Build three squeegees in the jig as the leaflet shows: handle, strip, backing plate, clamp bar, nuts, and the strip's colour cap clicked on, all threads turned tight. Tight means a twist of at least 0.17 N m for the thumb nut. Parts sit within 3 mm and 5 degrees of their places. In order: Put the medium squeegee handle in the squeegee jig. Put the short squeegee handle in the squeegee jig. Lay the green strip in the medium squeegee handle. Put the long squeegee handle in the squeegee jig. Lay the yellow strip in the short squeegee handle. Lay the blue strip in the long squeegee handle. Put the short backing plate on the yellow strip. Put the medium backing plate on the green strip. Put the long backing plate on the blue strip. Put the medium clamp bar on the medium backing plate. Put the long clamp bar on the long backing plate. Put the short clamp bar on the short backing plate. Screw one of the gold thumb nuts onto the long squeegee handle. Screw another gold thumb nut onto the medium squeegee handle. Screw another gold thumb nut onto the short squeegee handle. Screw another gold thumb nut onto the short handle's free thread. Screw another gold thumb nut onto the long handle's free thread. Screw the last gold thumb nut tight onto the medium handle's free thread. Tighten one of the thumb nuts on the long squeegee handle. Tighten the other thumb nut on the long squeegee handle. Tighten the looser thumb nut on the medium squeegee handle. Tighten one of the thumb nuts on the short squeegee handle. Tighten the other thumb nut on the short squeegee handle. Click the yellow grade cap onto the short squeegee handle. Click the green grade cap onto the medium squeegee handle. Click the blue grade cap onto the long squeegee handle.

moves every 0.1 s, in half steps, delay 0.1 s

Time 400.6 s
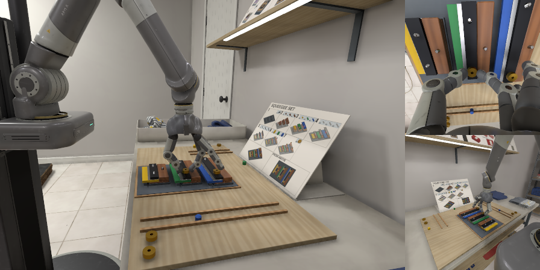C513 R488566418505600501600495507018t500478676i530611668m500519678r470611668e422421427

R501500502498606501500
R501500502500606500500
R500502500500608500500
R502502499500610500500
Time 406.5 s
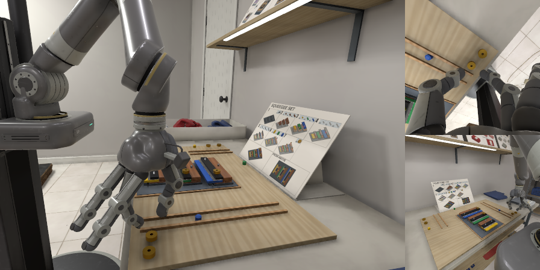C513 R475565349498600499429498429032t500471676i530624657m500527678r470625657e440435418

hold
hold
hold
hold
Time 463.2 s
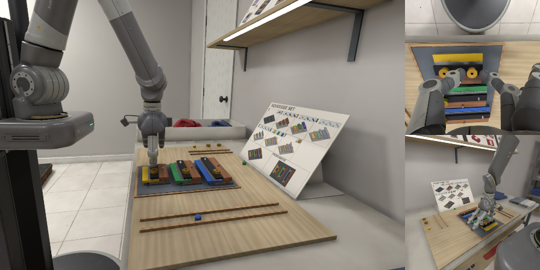C513 R458566432499600505469495595031t500472676i530625657m500526678r470622659e406413423

R500500500500390500500
R500500500500390500500
R500500500500412500500
R500500500500444500500
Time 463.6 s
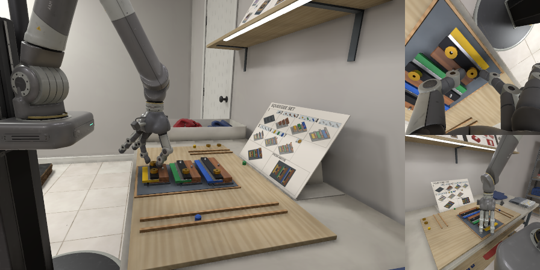C513 R458566432495600502409495541031t500472676i530625657m500526678r470622659e408414419

R500500500500462500500
R498500501500466500500
R500500500500466500500
R500500500500466500500
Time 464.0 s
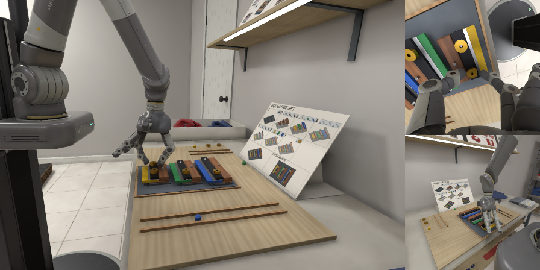C513 R458566432495600501401495510031t500472676i530625657m500526678r470622659e409415417

R500500500500474500500e502502489
R499500498500488500500
hold
R500500503500500500500
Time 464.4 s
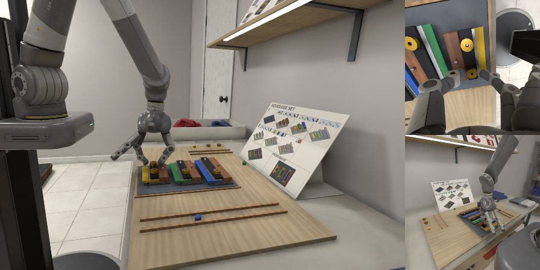C513 R458566432495600500400495494031t500472676i530625657m500526678r470622659e409415415

hold
Rt500505500m500494500r500503497
hold
Rm500494500
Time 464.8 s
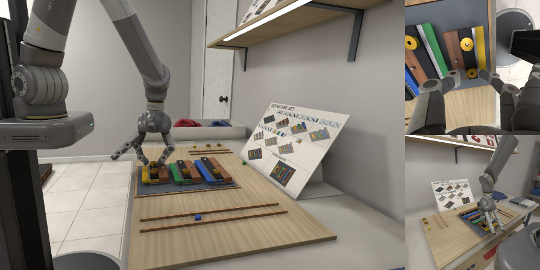C513 R458566432495600500400495494027t500474676i530625657m500524678r470622660e409415416

Rt500505500m500494500r500503497
Rt500499500m500494500
Rt500502499m500496498r500503497
Rt500503499i500497503m500495498r500500499
R502500499i500495504m500496498r500499501
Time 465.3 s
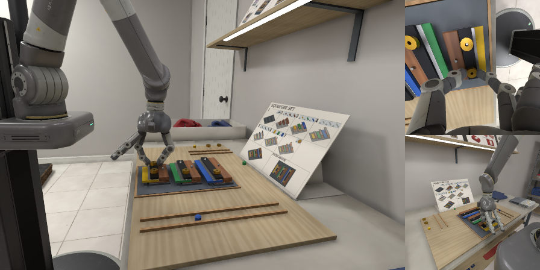C513 R458566432495600500400495494020t500475676i530625657m500519679r470620661e409415416

Ri500494505r500499501
Ri500495504r500499500
Ri500494505
hold
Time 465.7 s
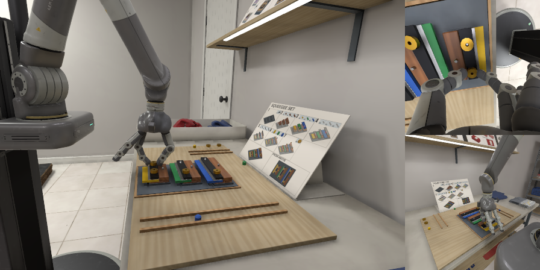C513 R458566432495600500400495494020t500476676i530618662m500520678r470617664e409415416

Ri500496503r500494504
R500500500500522500500i500499500
R500500500500566500500
R500498500500600500500i500499501
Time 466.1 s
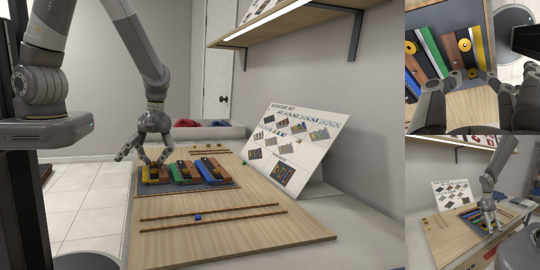C513 R458566432495600500401495509020t500476676i530613666m500520678r470612667e409415416

R500498500500610500500i500497502
R500500500500610500500
R500500500500612500500i500499501
R498500501500612500500i500499500
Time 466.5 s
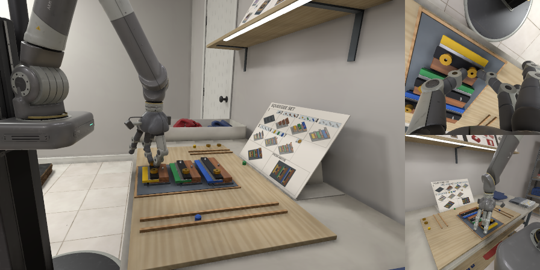C513 R458566432497600504441495580020t500476676i530611668m500519678r470611668e408414419

R498500501500608500500
R500500500500604500500
R500500500500600500500
R498498501500598500500
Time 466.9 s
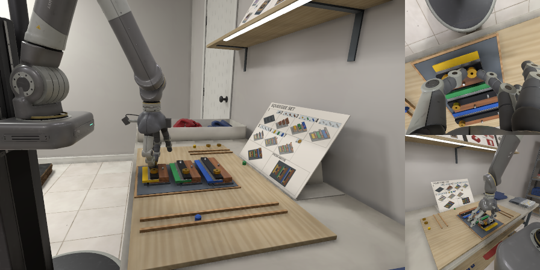C513 R458566432501600505519495598020t500476676i530610668m500519678r470611668e406413423

R498498501500594500500
R498500501500592500500
R500500500500592500500
R500500500500594500500
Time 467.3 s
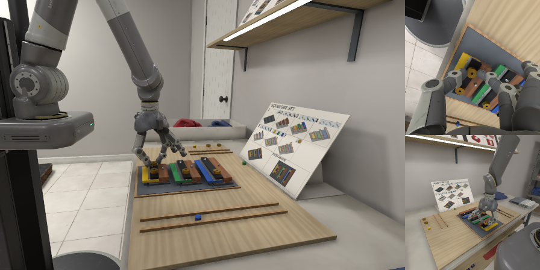C513 R458566432504600503580495560020t500476676i530610668m500519678r470611668e404412427

R498500501500592500500
R500500503500592500500
R500500500500592500500
R500500500500594500500
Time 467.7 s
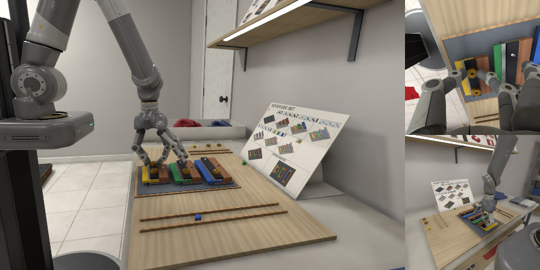C513 R458566433505600500600495492020t500476676i530610668m500519678r470611668e403412432

R500500500500596500500
R500500500500598500500
R498500501500600500500
R500500503500602500500
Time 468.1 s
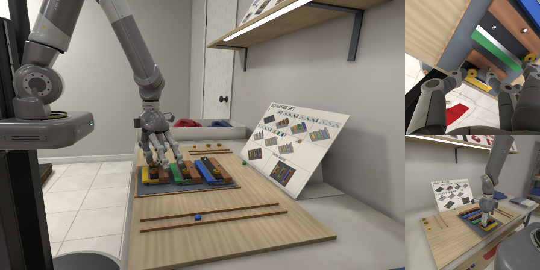C513 R458566432503600496567495426020t500476676i530610668m500520678r470611668e403413437

R500500500500606500500
R500500500500610500500
R500500500500610500500
R500500500500610500500
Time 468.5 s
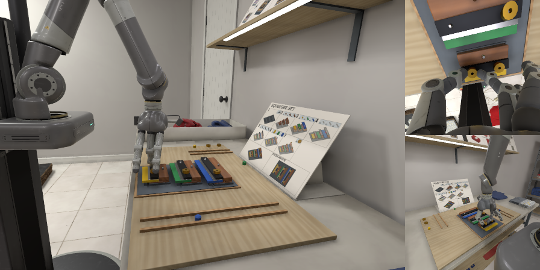C513 R458566432500600495491495401020t500477676i530610668m500520678r470611668e404414443

R500500500500612500500
R500500500500612500500
R501500502500610500500e503514545
R500500500500610500500
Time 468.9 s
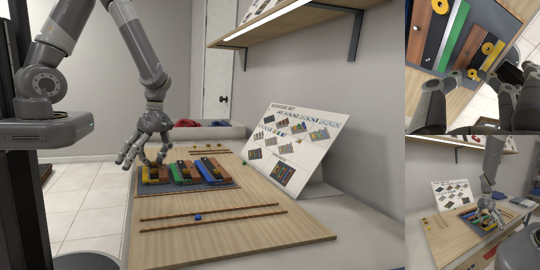C513 R458566432496600497418495443020t500477676i530610668m500520678r470611668e405417451

R498500501500610500500
R500500500500610500500
R500500500500610500500
R500500500500600500500
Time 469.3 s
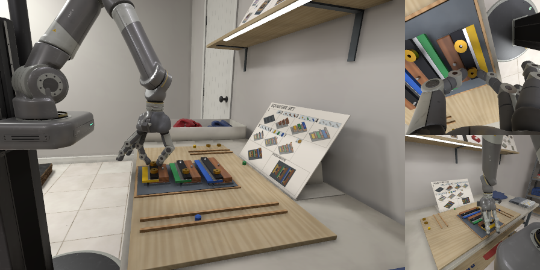C513 R458566432495600501403495525020t500477676i530610668m500520678r470611668e406421461

R500500500500576500500
R500500500500556500500
R498500501500550500500e500526544
R498500501501548502500e501550576
